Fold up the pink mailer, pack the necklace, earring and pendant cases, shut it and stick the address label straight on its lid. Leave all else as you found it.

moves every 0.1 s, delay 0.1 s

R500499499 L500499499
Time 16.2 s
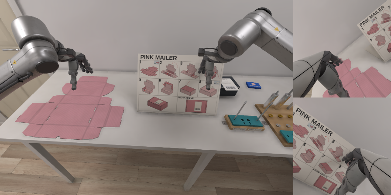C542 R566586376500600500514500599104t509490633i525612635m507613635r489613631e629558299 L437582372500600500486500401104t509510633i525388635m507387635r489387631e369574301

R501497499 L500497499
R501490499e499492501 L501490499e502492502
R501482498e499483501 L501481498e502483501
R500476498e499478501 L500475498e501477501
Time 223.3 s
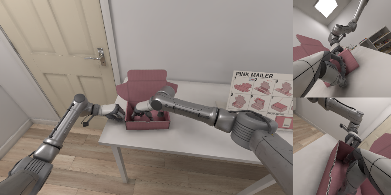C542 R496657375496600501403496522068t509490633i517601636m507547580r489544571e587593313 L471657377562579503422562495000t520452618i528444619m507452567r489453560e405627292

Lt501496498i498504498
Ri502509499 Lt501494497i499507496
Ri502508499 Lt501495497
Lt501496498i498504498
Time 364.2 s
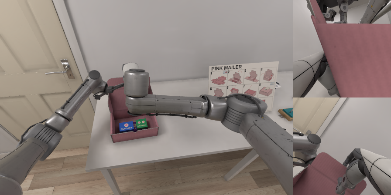C542 R483596385491588546484453587013t516527622i519565624m507547581r489543572e577580320 L487636387555580476417551478074t509510633i516388634m507453580r489456571e411610314

Rt501505500i500497500
Rt501505500i500500499
Rt501505500
Rt501505500 L501498498
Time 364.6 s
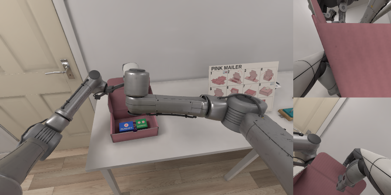C542 R483596384491588546484453587005t517534622i519564624m507547580r489543572e577580320 L487636387555580476417551478074t509510633i516388634m507453580r489456571e410610314

Rt501505500
Rt501505500
Rt501505500
Rt501505500
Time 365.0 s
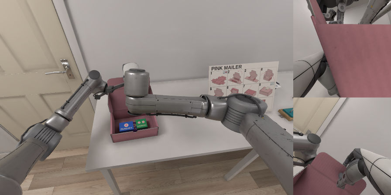C542 R483596384491588546484453587000t518540622i519564624m507547580r489543572e577580320 L487636386555580476417551478074t509510633i516388634m507453580r489456571e410610314

Rt501505500
Rt500503499i500496499r500500499
R501500496504500501500t501508496i502489495m500500497r500500497
R502501491510500502500t501516492i503482490
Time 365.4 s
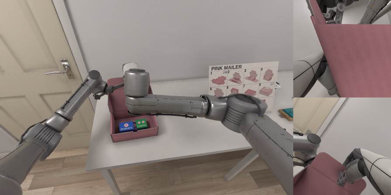C542 R483596384491588547484453587000t518543622i519563624m507547580r489543571e577580320 L487636386555580476417551478074t509510633i516388634m507453580r489456571e410610314

R504503485519500503500t502521489i504478487m500500496r500500497
R506506478528500505500t502521490i503479487m500500497r500500497e512531485
R506511474532500506500t502521490i502478487m500500497r500500497e512534482
R506516473531499506500t502520491m500500497r500500497e509534481
